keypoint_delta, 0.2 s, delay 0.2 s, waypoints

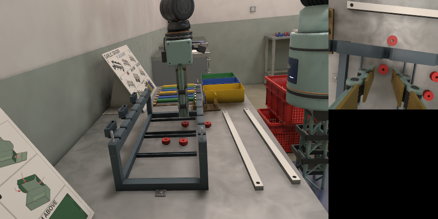R 44 300 873, 0 100 0, -11 0 -99, 41. Base. Camera 372, -3 32 95, 100 9 0

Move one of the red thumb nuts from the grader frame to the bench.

R501523499500499506499500497 B500500500
